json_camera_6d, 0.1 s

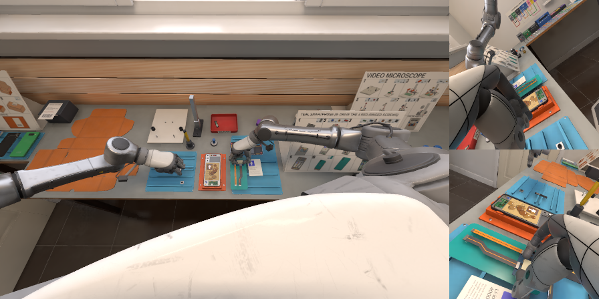R 75 67 799, 2 74 68, -100 2 2, 11, tips 17 32 123, 18 69 124, 7 48 67, -11 46 60. L -188 97 684, 31 47 83, -95 15 27, 0, tips 23 -48 87, 19 -52 134, 6 -47 80, -11 -44 71. Base. Head -18 60. Camera 743, 0 -50 -87
{"right": {"position": [0.075, 0.067, 0.799], "rotation": [-0.002, 0.677, -0.736, -1.000, 0.017, 0.018], "gripper": 0.011, "thumb": [0.017, 0.032, 0.123], "index": [0.018, 0.069, 0.124], "middle": [0.007, 0.048, 0.067], "ring": [-0.011, 0.046, 0.060]}, "left": {"position": [-0.188, 0.097, 0.684], "rotation": [-0.001, 0.868, -0.497, -0.951, 0.153, 0.269], "gripper": 0.000, "thumb": [0.023, -0.048, 0.087], "index": [0.019, -0.052, 0.134], "middle": [0.006, -0.047, 0.080], "ring": [-0.011, -0.044, 0.071]}, "base": [0.000, 0.000, 0.000], "head": [-0.315, 1.046]}

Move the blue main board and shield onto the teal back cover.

{"right": {"position": [0.075, 0.067, 0.799], "rotation": [-0.002, 0.677, -0.736, -1.000, 0.017, 0.018], "gripper": 0.000, "thumb": [0.016, 0.045, 0.119], "index": [0.020, 0.056, 0.118], "middle": [0.007, 0.048, 0.067], "ring": [-0.011, 0.046, 0.060]}, "left": {"position": [-0.188, 0.097, 0.684], "rotation": [-0.001, 0.868, -0.496, -0.951, 0.153, 0.269], "gripper": 0.000, "thumb": [0.023, -0.048, 0.087], "index": [0.018, -0.052, 0.135], "middle": [0.006, -0.047, 0.080], "ring": [-0.011, -0.044, 0.071]}, "base": [0.000, 0.000, 0.000], "head": [-0.313, 1.046]}
